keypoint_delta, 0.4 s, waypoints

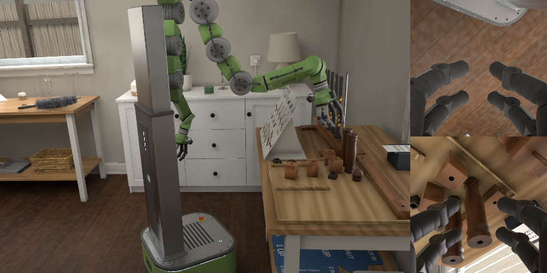R 517 460 1484, 30 93 -20, 77 -12 62, 38, tips 18 -27 147, 18 27 147, -18 27 147, -18 -27 147. L -214 795 2031, -32 93 -17, -66 -34 -67, 20, tips 18 18 146, 18 -18 146, -18 -18 146, -18 18 146. Base. Camera 1402, -2 31 95, 100 5 0

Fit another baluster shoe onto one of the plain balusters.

R464477429504493484517488480t500500500i500500500m500500500r500500500 L500500500t500500500i500500500m500500500r500500500 B500500500
